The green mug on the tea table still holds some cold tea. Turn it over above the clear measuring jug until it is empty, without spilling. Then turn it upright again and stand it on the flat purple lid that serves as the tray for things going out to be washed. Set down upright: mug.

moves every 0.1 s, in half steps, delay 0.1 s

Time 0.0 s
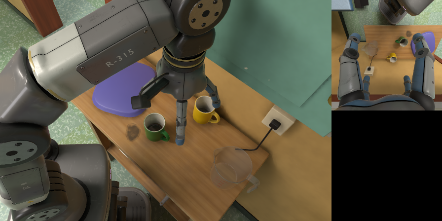C561 R507602309499600500498500600126t500427623i572500623m500572623r428500623e449573285

R498498496
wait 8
R491518500t500505500i494500500m500494500r506500500
R483544502t500512500i488500500m500488500r512500500
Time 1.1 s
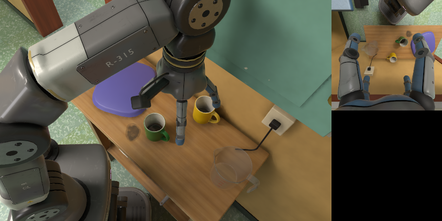C561 R507603310499600500498500600126t500428623i572500623m500572623r428500623e448573284

R473566505501498497500i489500500m500489500r511500500
R468578507t500507500i496500500m500496500r504500500
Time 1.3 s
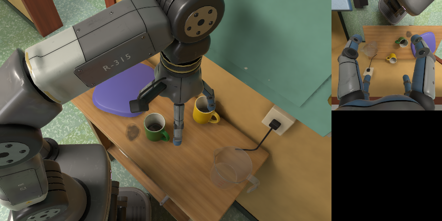C561 R505607310499600500498500600120t500433624i566500624m500566624r434500624e446572283

R467586510500498500500t500507502i487500502m500487502r513500502
R471590513t500498500i497500500m500497500r503500500
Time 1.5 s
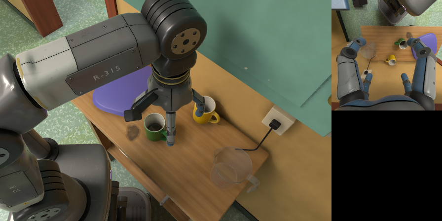C561 R502616311500600500497500600108t500439623i561500624m500561624r439500624e441571281

R473592518500498500500t500499499
R474590524t500500498
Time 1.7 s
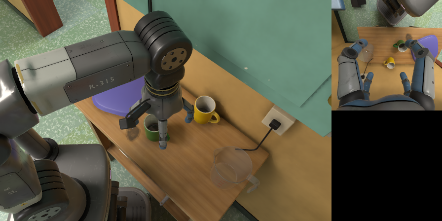C561 R499627313500600500497500600100t500442625i555500625m500555625r445500625e438571280

R474590529502498499500t500513500i483500499m500483499r517500499
R477588534502496499500t500502500i501500499m500501499r499500499
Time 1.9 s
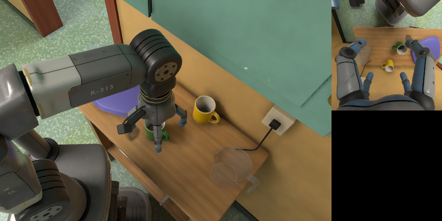C561 R496637315500600499496501600104t500440623i557500624m500557624r443500624e437571280

R481586541
R485584546501498502500
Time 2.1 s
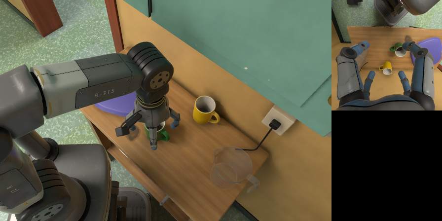C561 R493647319500600500495500600088t500447624i549500624m500549624r451500624e439571281

R488582551501498502500
R492578555502498499500
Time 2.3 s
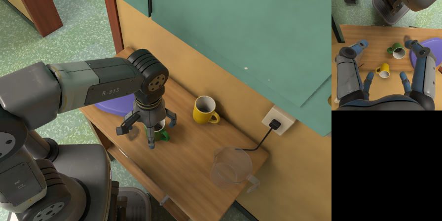C561 R492657325500600499494501600100t500443623i556500623m500556623r444500623e443572285

R495576561502498499500
R499574564502498499500
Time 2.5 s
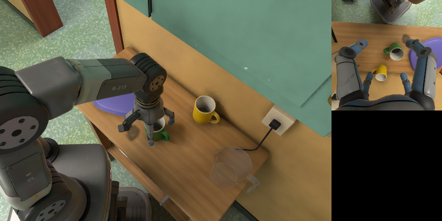C561 R491668332500600499493501600102t500442623i558500623m500558623r442500623e450575294

R501572564502498499500
R503570563502498499500
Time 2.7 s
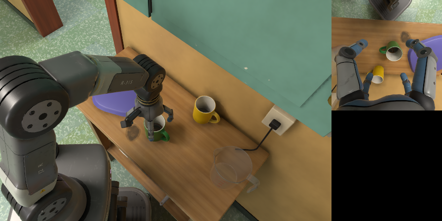C561 R491676340500600499492501600102t500442623i558500623m500558623r442500623e454579301

R506572560502498499500
R506570551
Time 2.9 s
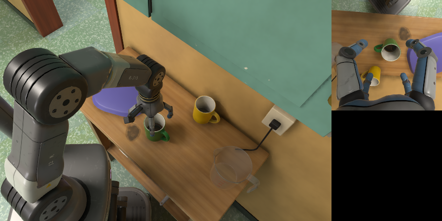C561 R491684347500600499492501600102t500442623i558500623m500558623r442500623e458584309

R505558531503498501500
R503542514
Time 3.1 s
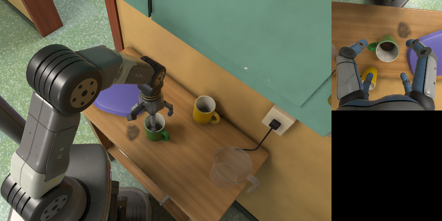C561 R492691351500600499491501600102t500442623i558500623m500558623r442500623e460586312

R500520504
hold
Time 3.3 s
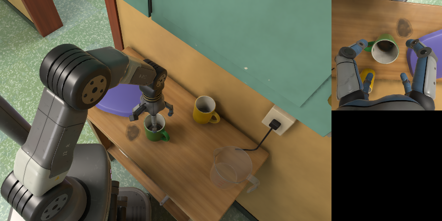C561 R492696353499600500490500600102t500442623i558500623m500558623r442500623e462589315

hold
hold
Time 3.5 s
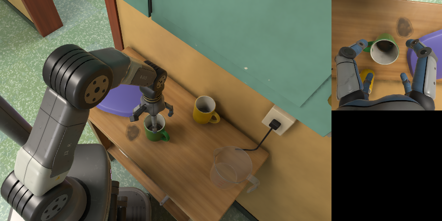C561 R492696353500600500491500600102t500442623i558500623m500558623r442500623e462590315

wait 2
R498496496
hold
R498496496
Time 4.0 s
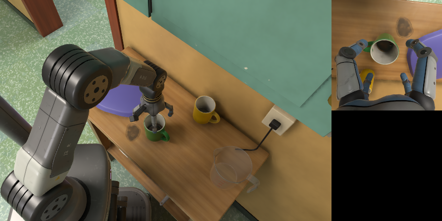C561 R492696353500600500491500600102t500442623i558500623m500558623r442500623e462590315

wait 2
R499512494
R498528492
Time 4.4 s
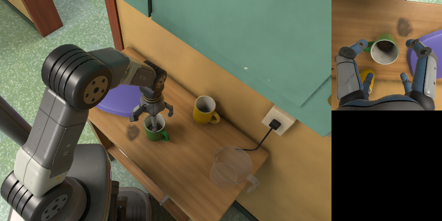C561 R492696353500600500491500600102t500442623i558500623m500558623r442500623e463590315

R499538494
R498540496t500505500i495500500m500495500r505500500
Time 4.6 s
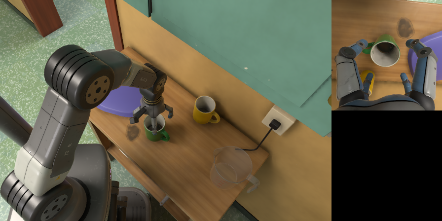C561 R492700352500600500491500600102t500442623i558500623m500558623r442500623e464592317

R498540496
R499538498i495500500m500495500r505500500
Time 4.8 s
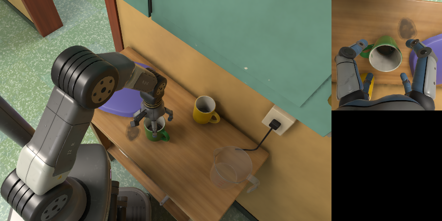C561 R492704352500600500491500600101t500443623i557500623m500557623r443500623e465593318

R499534498t500502500i494500500m500494500r506500500
R499528498i494500500m500494500r506500500
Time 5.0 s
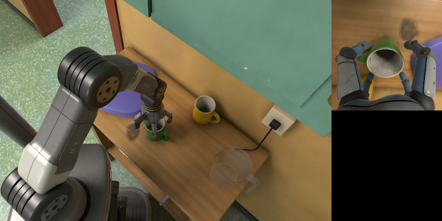C561 R492710352500600500491500600093t500447623i553500623m500553623r447500623e467597320

R499514498t500502500i494500500m500494500r506500500
Rt500503500i495500500m500495500r505500500
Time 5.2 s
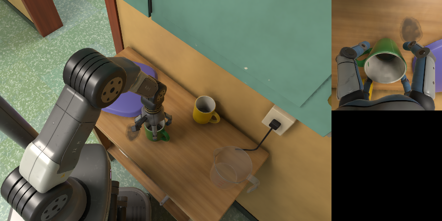C561 R492712352500600500491500600089t500447623i550500623m500550623r450500623e467598321

Rt500504500i495500500m500495500r501500500
Rt500504500i495500500m500495500
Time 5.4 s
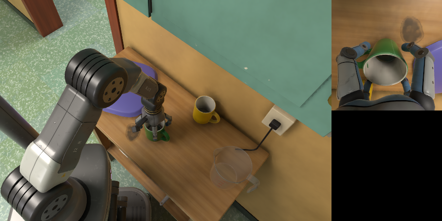C561 R492713352500600500491500600085t500449623i547500623m500547623r452500623e468599321

Rt500504500i495500500m500495500
Rt500504500i495500500m500499500
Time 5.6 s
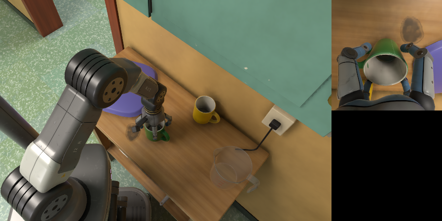C561 R492713352500600500491500600080t500451623i544500623m500545623r451500623e467599321

Rt500504500i495500500
Rt500505500i499500500
